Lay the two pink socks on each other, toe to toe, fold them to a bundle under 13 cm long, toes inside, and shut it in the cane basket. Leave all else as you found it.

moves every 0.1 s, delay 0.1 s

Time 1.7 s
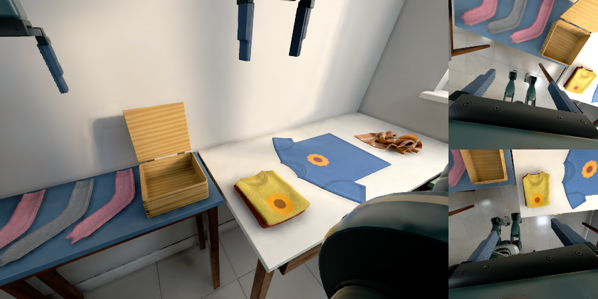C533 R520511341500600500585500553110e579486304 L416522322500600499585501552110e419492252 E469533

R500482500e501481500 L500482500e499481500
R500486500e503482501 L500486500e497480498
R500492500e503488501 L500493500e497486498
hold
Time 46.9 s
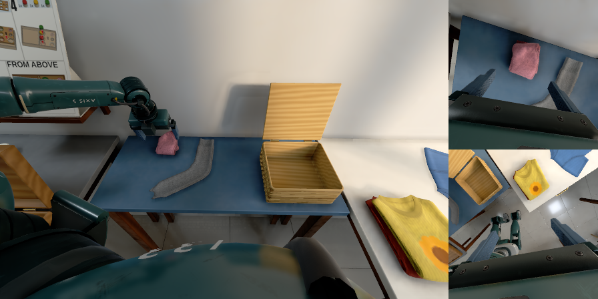C545 R604508280500600500593500462110e609482210 L443610371499596528600500503110e391535307 E523546

L500516519
L501527524
L500534523
L500533515
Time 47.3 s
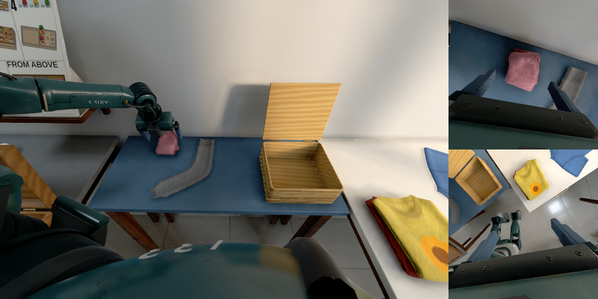C545 R604508280500600500593500462110e609482210 L443620380499596527600500503110e398537314 E523546

L500528506
L500522502
L500518501
L500511501
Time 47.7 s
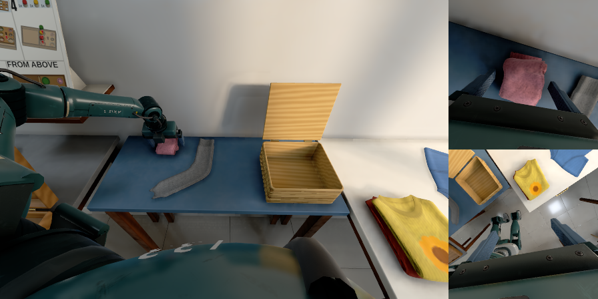C545 R604508280500600500593500462110e609482210 L443631382499596527600500503110e402541317 E523546

hold
hold
L500503500500500499460
L500503500500500499460
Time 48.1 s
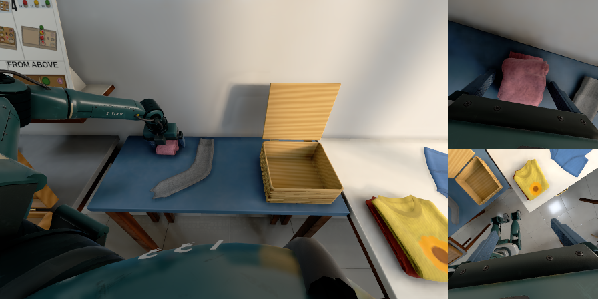C545 R604508280500600500593500462110e609482210 L442631383498596528600501503108e402541318 E523546

L500503500500500499460
L501503500500500499460
L501503500500500499460
L501503500500501499460
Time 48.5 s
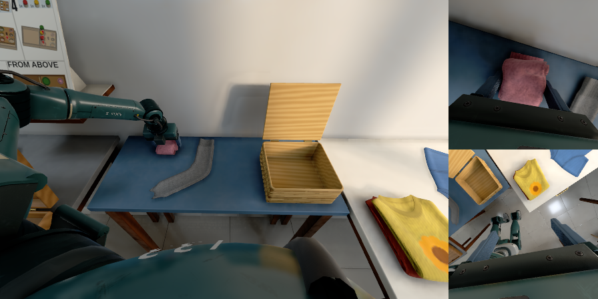C545 R604508280500600500593500462110e609482210 L442631383498596528600501504072e402541318 E523546

L501503500500501499490e501497501
L501503500500500499490
L501503500500500500490
L501503500500500499490
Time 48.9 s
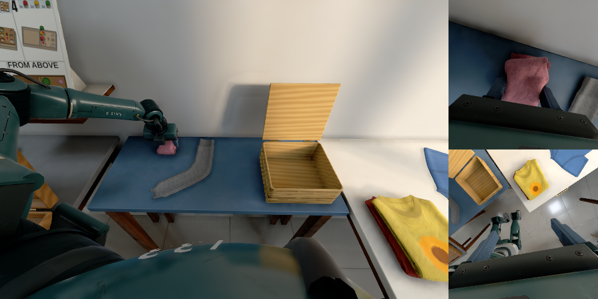C545 R604508280500600500593500462110e609482210 L443632383499596528600501503053e403540318 E523546

L500503500499500499490
L500503500499500500490
L502503500500500499490
L501503500500500499490
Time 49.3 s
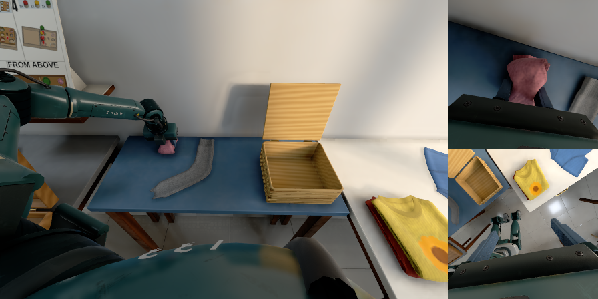C545 R604508280500600500593500462110e609482210 L442632383499596528600500503035e402540318 E523546

L501503499500500499490
L503503499500500499490
L503503500500500499490
hold
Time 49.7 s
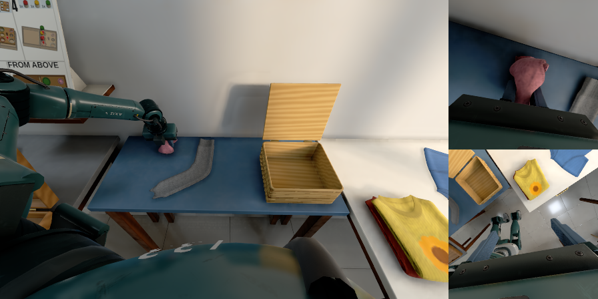C545 R604508280500600500593500462110e609482210 L442632383499596528600501504021e402540318 E523546

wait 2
L503503500500500499494
L503497498499499499500
L503486496499498499500
L500472494499495498500
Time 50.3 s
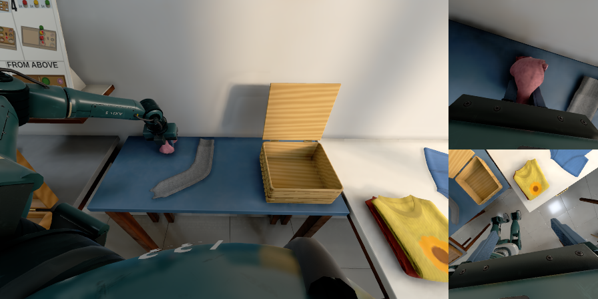C545 R604508280500600500593500462110e609482210 L443629381499596527600500505020e401539317 E523546

L501460491499492498500
L504457489498491498500
L509460488498490498500
L513466485498488497500
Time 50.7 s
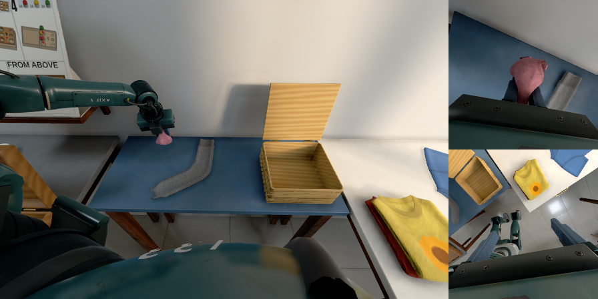C545 R604508280500600500593500462110e609482210 L445612377499597525598497518020e396535312 E523546

L518472483498486497500
L522477482497485497500
L525480481497484496500e505490504
L524483483497485496500
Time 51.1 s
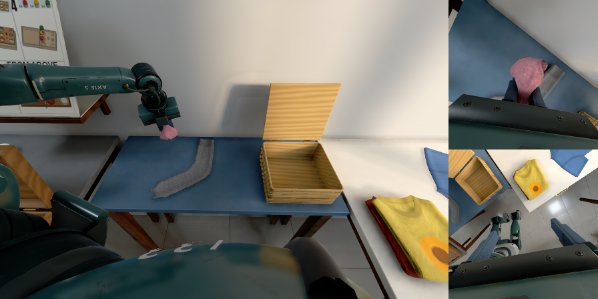C545 R604508280500600500593500462110e609482210 L454601369499598522592492540019e396532312 E523546

L520486486498488497500
L513491490499492498500
L506496495499496499500
L501499499
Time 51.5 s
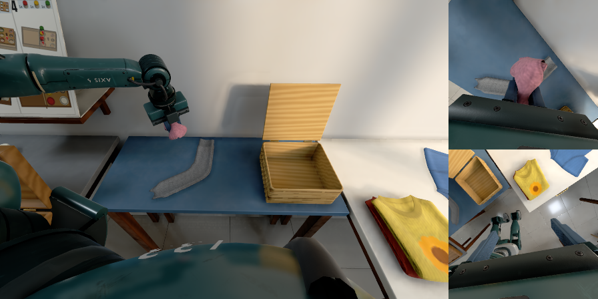C545 R604508280500600500593500462110e609482210 L460597364499598520586491551019e398530314 E523546

hold
hold
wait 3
L502500500500499500500
L513500497500496499500
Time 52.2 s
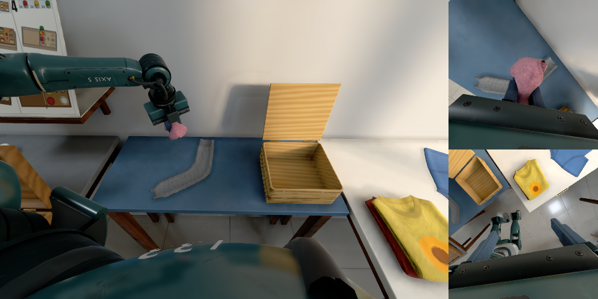C545 R604508280500600500593500462110e609482210 L460597365499598520585491551019e399530314 E523546

L527500494499493498500
L540500491498490498500
L548500489498487497500e535490522
L552500488498486496500e537491521
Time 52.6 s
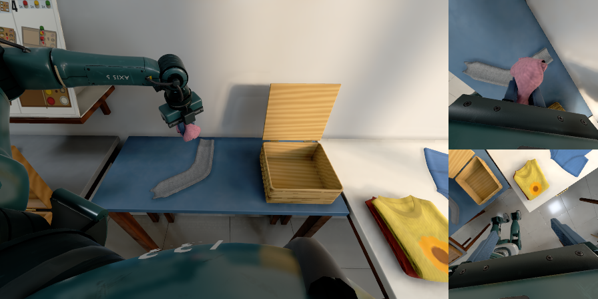C545 R604508280500600500593500462110e609482210 L476597361499598517576489564019e409527322 E523546

L552499489498486496500
L552499488497485496500
L553499488497485496500
L553499488498486496500
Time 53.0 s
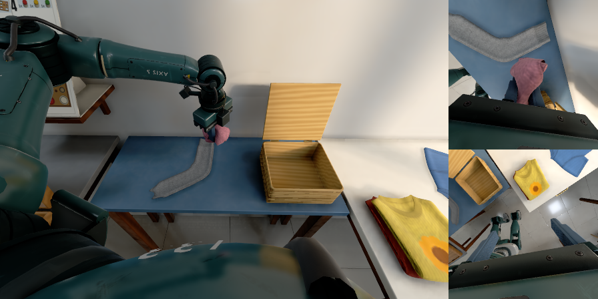C545 R604508280500600500593500462110e609482210 L499596356501599514560488579018e428526330 E523546

L552500488498486496500e545499510
L551500489498486496500e546499507
L552499489498486496500e546500504
L552499488498486496500e546501501
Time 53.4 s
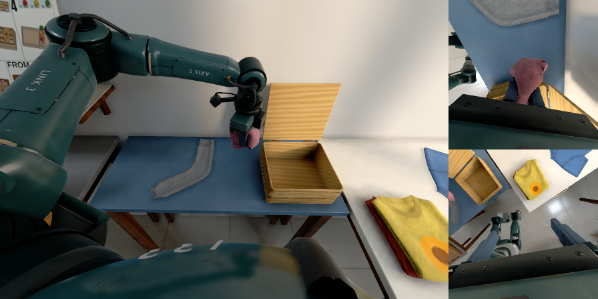C545 R604508280500600500593500462110e609482210 L522596351504599512541488590018e448526333 E523546

L552499488498486496500
L552500489498485497500
L551501489497485497500
L548507490498486496500
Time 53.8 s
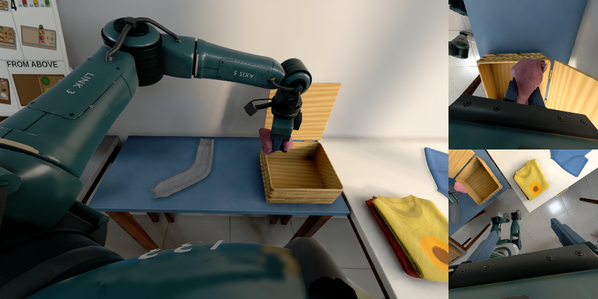C545 R604508280500600500593500462110e609482210 L545596346506599509520490597018e468527331 E523546

L541518491498486496500
L528532494499489497500
L515544497499493497500
L506545499500495498500
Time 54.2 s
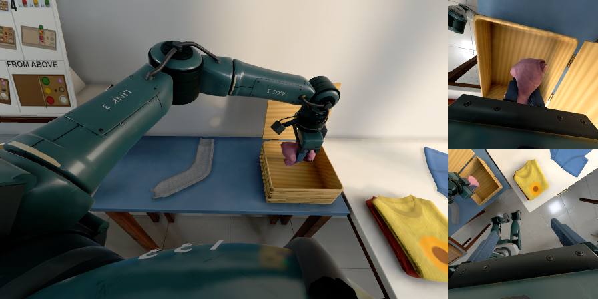C545 R604508280500600500593500462110e609482210 L558609344509599508503492600018e481537328 E523546

L501539500500496499500
L500530500500498499500
L499524500
L499520500
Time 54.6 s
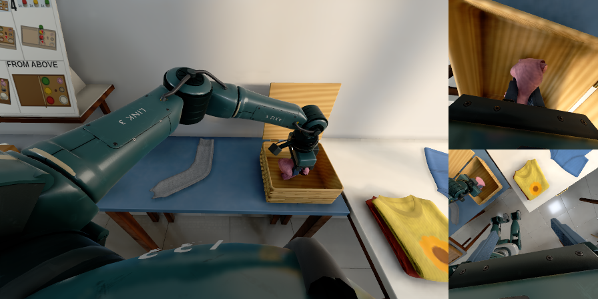C545 R604508280500600500593500462110e609482210 L558623344510599508499492600018e483545327 E523546

L499518500
L500511500
L500504500500500500532
hold
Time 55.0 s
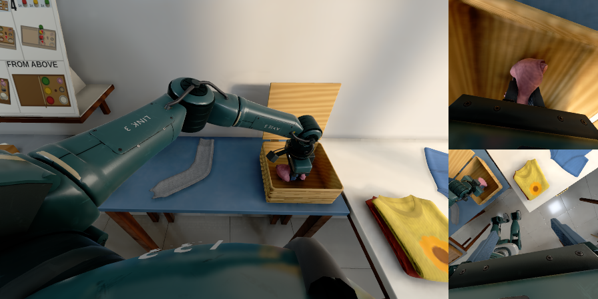C545 R604508280500600500593500462110e609482210 L558628344510599508499492600024e483548326 E523546

L500499500
hold
hold
hold
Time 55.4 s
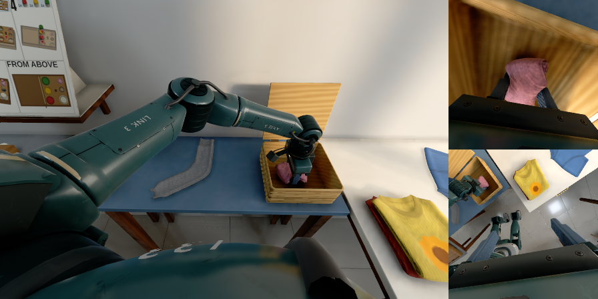C545 R604508280500600500593500462110e609482210 L558628344510599508499492600050e483548326 E523546

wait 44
L500500500500500500533
hold
hold
hold
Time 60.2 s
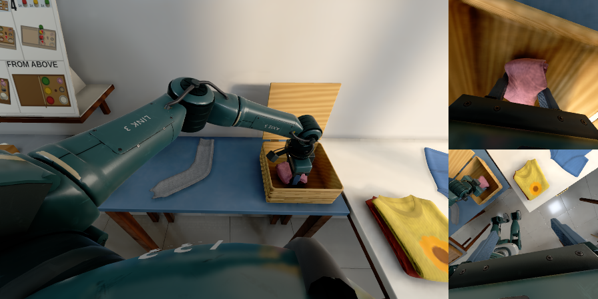C545 R604508280500600500593500462110e609482210 L558628344510599508499492600063e483548326 E523546

hold
hold
hold
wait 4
L500487500
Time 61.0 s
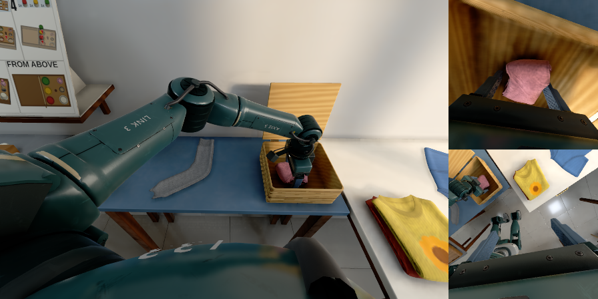C545 R604508280500600500593500462110e609482210 L558628344510599508499492600083e483548326 E523546

L500472500500500500504
L499460501
L498454503500500500496
L495450507503500500500
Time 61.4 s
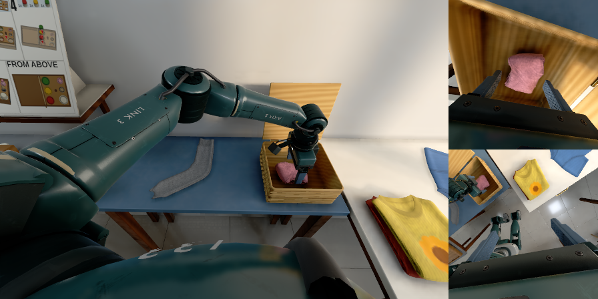C545 R604508280500600500593500462110e609482210 L558615344510599508499492600087e480539328 E523546

L491450511506500501486e488466503
L487452516509500501500e486466502
L485454520510500500491e483468501
L484455520510500500500
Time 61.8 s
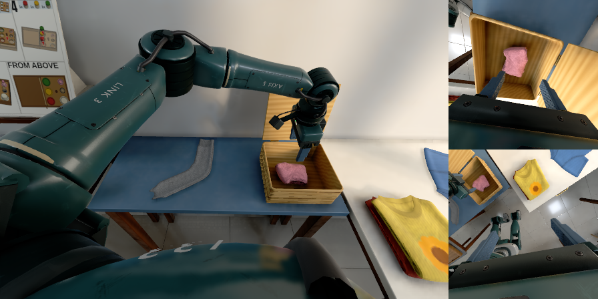C545 R604508280500600500593500462110e609482210 L553593350510598519499481598069e474525329 E523546

L484454521511500500490
L485454522512500500500
L487455524511500501495
L491456528510500501500
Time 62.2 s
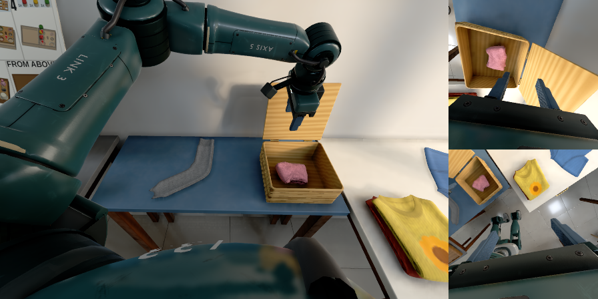C545 R604508280500600500593500462110e609482210 L546573359510593535499465594051e467513328 E523546

L494460530509500500500
L497469526507500500500
L500478520506500500500
L501489511
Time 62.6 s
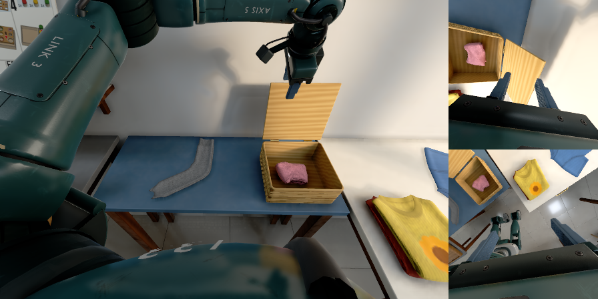C545 R604508280500600500593500462110e609482210 L544557370510588546500454589051e467508326 E523546

L500496504
hold
hold
L502509506
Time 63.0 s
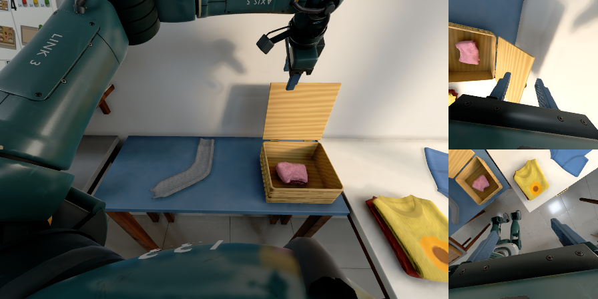C545 R604508280500600500593500462110e609482210 L544555372510587548500452588051e467508326 E523546

L503517512500501500500
L503521511
L502518507
L501516503
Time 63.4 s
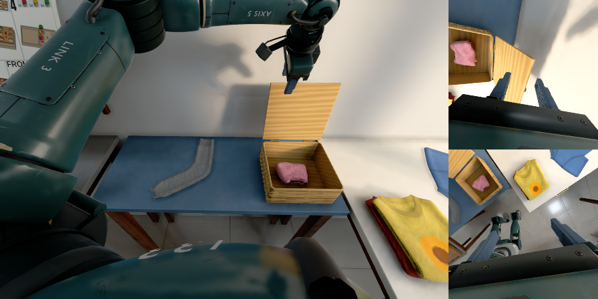C545 R604508280500600500593500462110e609482210 L545562376510588547501452588051e469513327 E523546

L500514499
L500510490
L501505481
L502503473
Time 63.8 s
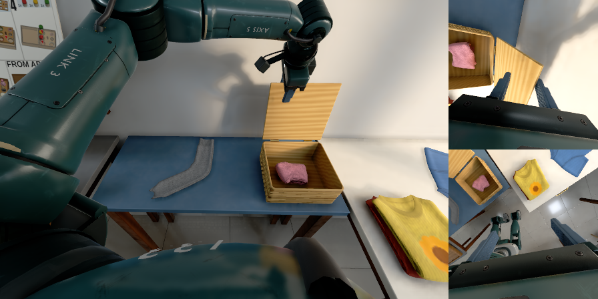C545 R604508280500600500593500462110e609482210 L545567374510587548500452588051e468513328 E523546

L501504469500500500497
L500504465501500500500e497489497
L499504461502500500500e499486495
L500510459504500500500e503490495
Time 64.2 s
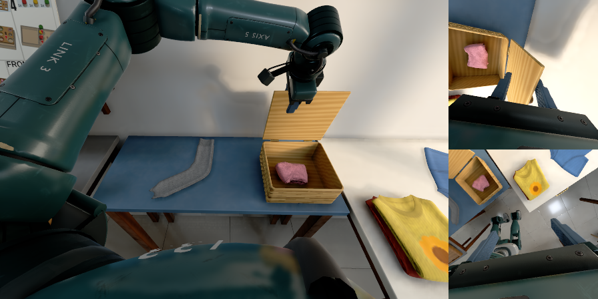C545 R604508280500600500593500462110e609482210 L546569359510586549500451587048e466509326 E523546

L500516460506500500500
L499522463506500500500
L500526466505500500500
L500531469505500501500
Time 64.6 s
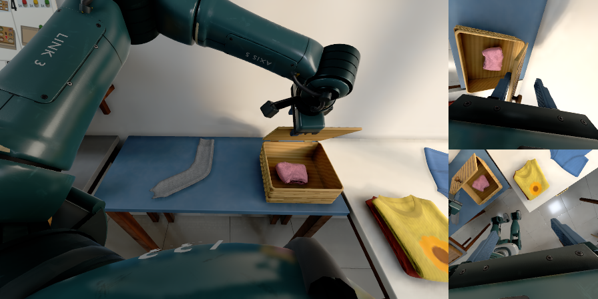C545 R604508280500600500593500462110e609482210 L546576343511582557500443582048e471508325 E523546

L499534472505500501500
L499535476505500500500
L499534480505500500500
L499530485505500500500
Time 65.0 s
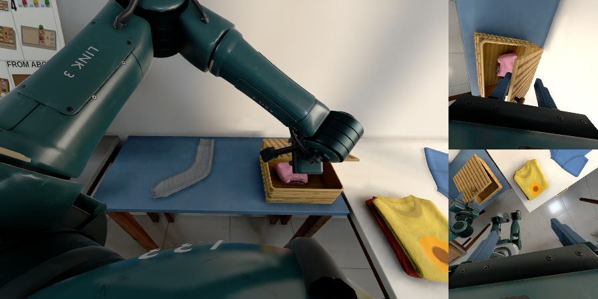C545 R604508280500600500593500462110e609482210 L545591331510577563501436577048e481514323 E523546

L500525488504500500500
L500521490503500500500
L499517491
L499513492
